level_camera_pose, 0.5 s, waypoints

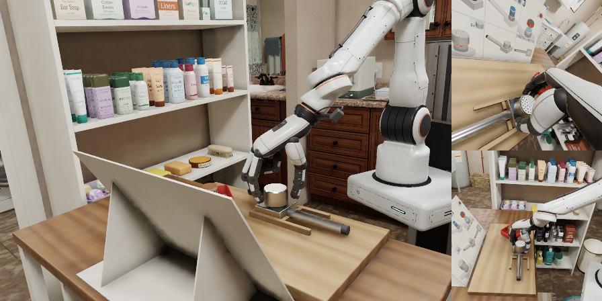R 104 361 840, 1 100 0, -100 1 -1, 66, tips 21 23 177, 34 110 178, 9 110 178, -14 57 94, -30 55 85. Base. Camera 446, -2 28 96, 100 6 0
R526590460501600500400501499066t500500500i500500500m500500500r500500500l500500500 B500500500

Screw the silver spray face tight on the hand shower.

R526590460500600499407500463066l500501499
